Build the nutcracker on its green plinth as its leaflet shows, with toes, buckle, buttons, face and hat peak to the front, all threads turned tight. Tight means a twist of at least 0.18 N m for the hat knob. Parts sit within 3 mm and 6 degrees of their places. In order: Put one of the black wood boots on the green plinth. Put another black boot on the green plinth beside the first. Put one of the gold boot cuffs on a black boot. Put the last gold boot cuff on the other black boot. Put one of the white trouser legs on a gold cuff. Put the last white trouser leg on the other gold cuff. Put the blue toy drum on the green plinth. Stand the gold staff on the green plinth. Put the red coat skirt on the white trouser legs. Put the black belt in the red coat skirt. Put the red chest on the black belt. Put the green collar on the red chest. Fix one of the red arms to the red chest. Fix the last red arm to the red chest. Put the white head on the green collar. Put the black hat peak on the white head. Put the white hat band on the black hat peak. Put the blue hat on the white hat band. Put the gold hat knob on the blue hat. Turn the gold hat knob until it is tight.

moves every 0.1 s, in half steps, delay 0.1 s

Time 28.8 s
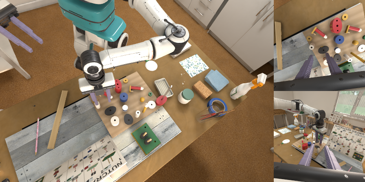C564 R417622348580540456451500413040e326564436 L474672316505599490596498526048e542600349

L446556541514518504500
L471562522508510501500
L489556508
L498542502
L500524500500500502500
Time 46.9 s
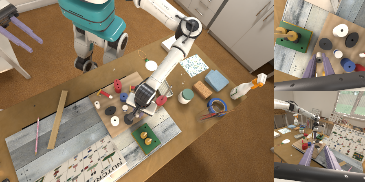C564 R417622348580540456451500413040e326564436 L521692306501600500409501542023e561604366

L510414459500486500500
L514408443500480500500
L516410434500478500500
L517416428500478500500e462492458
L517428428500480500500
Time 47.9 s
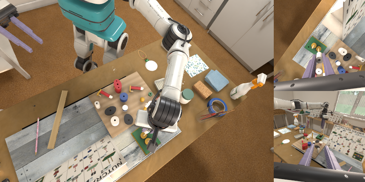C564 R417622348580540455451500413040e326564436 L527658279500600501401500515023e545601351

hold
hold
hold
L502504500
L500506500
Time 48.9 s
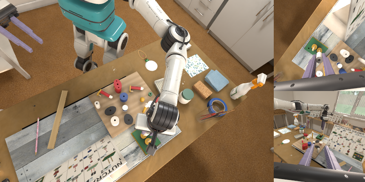C564 R417622348580540456451500413040e326564436 L527663278501600500401500515023e545602351

L500544500
L500556500
L500558500
L500546500
L500530500
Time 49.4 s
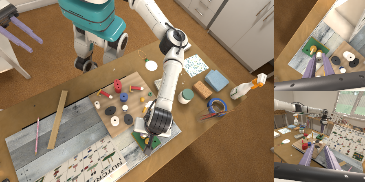C564 R417622348580540456451500413040e326564436 L527676279501600501401500515023e544606351

L500516500
hold
hold
hold
L500502500
hold
hold
hold
L500500500
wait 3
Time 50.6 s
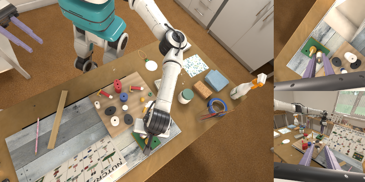C564 R417622348580540456451500413040e326564436 L527679278500600500401500515023e544607351

L500500500500500500515
hold
hold
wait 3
L501500504
L503494521
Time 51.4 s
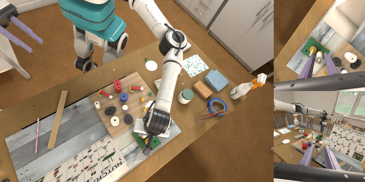C564 R417622348580540456451500413040e326564436 L527679279500600500401500515038e544607351

L501490538
L482486552500496500500
L455486560500494502500
L424486562500492502500
L406488563502490500500
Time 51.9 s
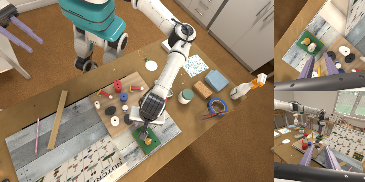C564 R417622348580540456451500413040e326564436 L521676291500600499401500512038e553605358

L394490560502488500500
L391494557502486500504
L389500555502486502500
L389504553502488502500
L392508549500488500500
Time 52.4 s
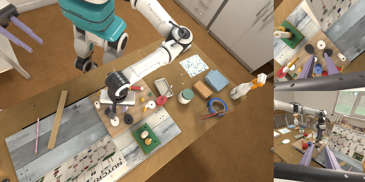C564 R417622348580540456451500413040e326564436 L492674306500600499400500500040e550607356

L396514546500488500500
L412522538502490502500e453518473
L433530531502494502500
L457530518
L478528509500498500500
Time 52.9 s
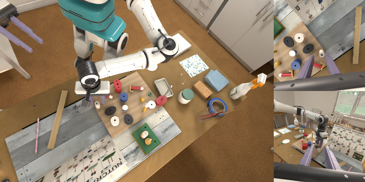C564 R417622348580540456451500413040e326564436 L469680317500600500400500492042e538613349

L493516503
hold
hold
hold
L500524498
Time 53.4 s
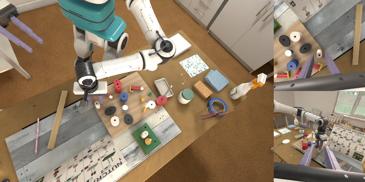C564 R417622348580540456451500413040e326564436 L467682317500600500400500491042e536615348

L500548498
L500554500
L500542500500502502460
L500522500500502502460
L502508500500500500460
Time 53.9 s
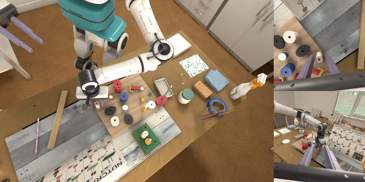C564 R417622348580540456451500413040e326564436 L468693317500600500400500492041e535618349

L500500500500500500469
hold
hold
L500496498
L503478496
L511456492
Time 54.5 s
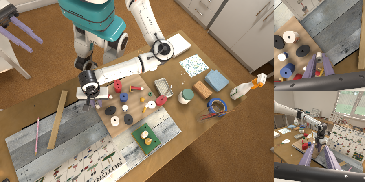C564 R417622348580540456451500413040e326564436 L468693317500600500400500492022e535618349

L538440473
L568434451500498500500
L588434438
L594438435
L599442431
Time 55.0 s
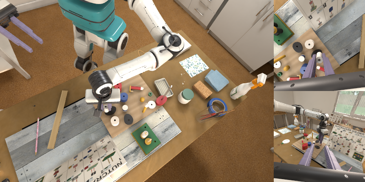C564 R417622348580540456451500413040e326564436 L483676306499600500400499491022e543611351

L601444430500498498500
L601448428
L601454428498498498500
L604458426
L602464426
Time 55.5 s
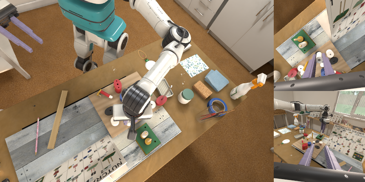C564 R417622348580540456451500413040e326564436 L511662287499600500401499490022e547604353

L593478433498498498500
L579494443
L554510459
L532518476
L514514488
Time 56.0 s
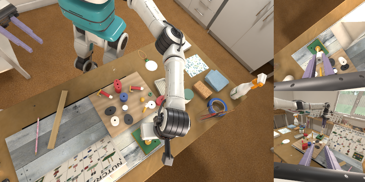C564 R417622348580540455451500413040e326564436 L532659273499600501401499489022e539601347

hold
hold
L500502500
hold
L498504500
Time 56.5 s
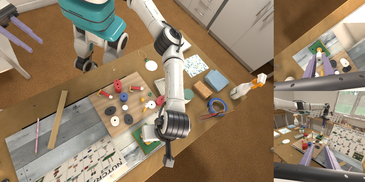C564 R417622348580540456451500413040e326564436 L533661272500600500401500489022e538601346

L498508500
L498510500
L500510500
L500510500
L500514500
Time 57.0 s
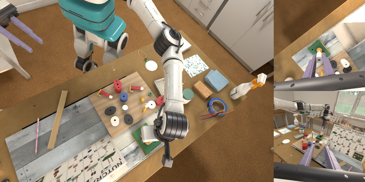C564 R417622348580540456451500413040e326564436 L532663272500600500401500489022e538602346

L500528500
L500544500
L500556500
L500558500
L500546500
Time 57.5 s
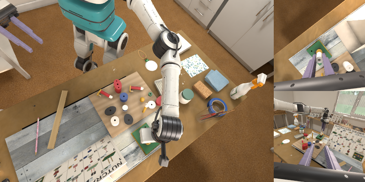C564 R417622348580540456451500413040e326564436 L532673272500600500401500489022e537605347

L500530500
L500514500
L500506500
L500504500
hold
L500502500
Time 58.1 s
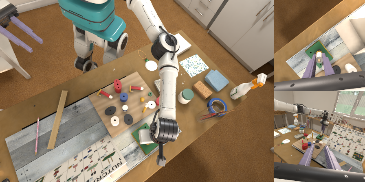C564 R417622349580540456451500413040e326564436 L532679272500600500401500489022e537608347

hold
hold
hold
L500500500
hold
hold
hold
L500500500500500500515
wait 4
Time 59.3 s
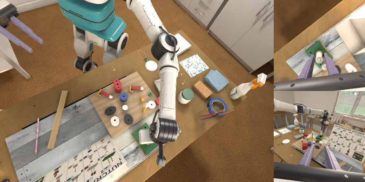C564 R417622348580540456451500413040e326564436 L532679272500600500401500489037e537608347

L500488500
L500468500
L498446502500498500500
L495428507498494500500
L484436524496486499500
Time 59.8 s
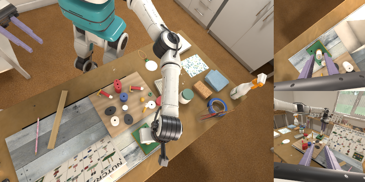C564 R417622348580540456451500413040e326564436 L532670272500600499401500488037e538605347

L471456548494480499500
L458486567490472499500
L450510580488464498500
L443528589488460496510
L440544592488456496500
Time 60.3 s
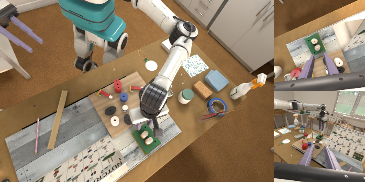C564 R417622348580540456451500413040e326564436 L522664288504599490407500464037e554603359

L442556591489454494500
L447564585491454495500
L451568576491458495500
L461566559493468495500
L474560543497478495500
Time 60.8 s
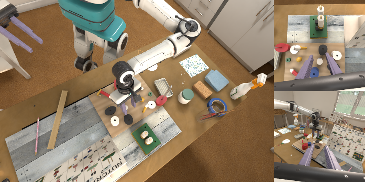C564 R417622348580540456451500413040e326564436 L508680310516597483428499430047e559604364

L484546524499486496500
L492532511500492498500
L497516504
hold
hold
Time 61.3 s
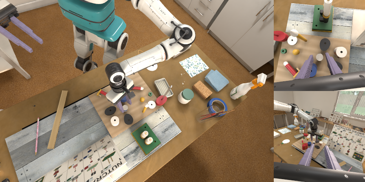C564 R417622348580540456451500413040e326564436 L505689314520597483436500424047e556610362

L500520500
L500542500500500502500
L500546500
L500536500500500502460
L500518500498500500460
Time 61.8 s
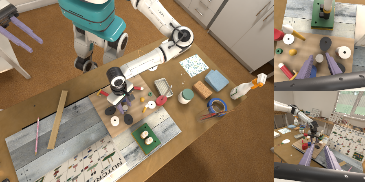C564 R417622348580540456451500413040e326564436 L505696314519597483436500424047e555612362

L500506500498500500460
L500500500500500500500
L500500500500500500468
hold
L500496500
L500476500
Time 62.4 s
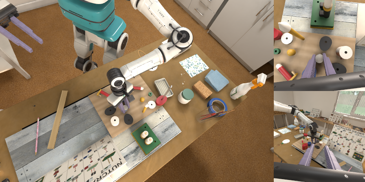C564 R417622348580540456451500413040e326564436 L505698314519597483436499424026e555613362

L502452498500498500500
L505420495502490500500
L512394488502480500500
L522384477500472500500e499466492
L531386468500466498500
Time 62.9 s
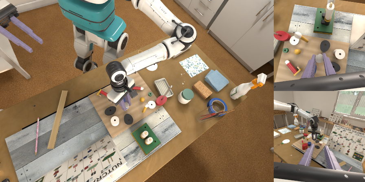C564 R417622348580540456451500413040e326564436 L506681313520597484441499419026e556608362

L542390458500460498500
L552398449500458500500
L559408438500458500500
L567422429500458498500
L574444422500460498500
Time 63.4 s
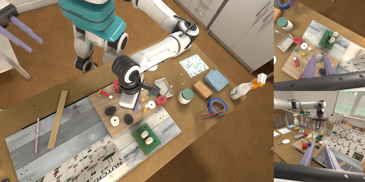C564 R417622348580540456451500413040e326564436 L518652301524597493474499403026e554602358

L579472416498462498500
L576514420496468497500
L567552427497474495500
L555586441497484495500
L541610455497492495500
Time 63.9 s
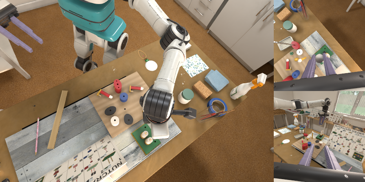C564 R417622348580540455451500413040e326564436 L538650281524597503508501400026e542601349

L529622470
L519624479
L510612487
L505596495498502500500
L503570496
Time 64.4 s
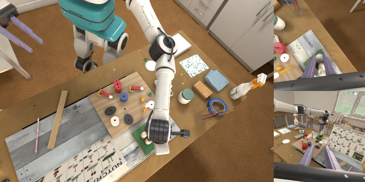C564 R417622348580540456451500413040e326564436 L545680273526597503512500401026e534610346

L502546498
L500522500
L500508500
hold
hold
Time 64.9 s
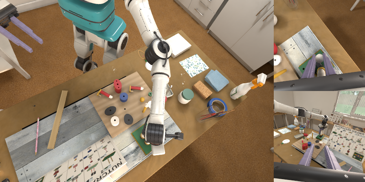C564 R417622348580540456451500413040e326564436 L545691273526597502511499401026e532614346

L500504500
L500508500
L500512500
L500510500
L500510500
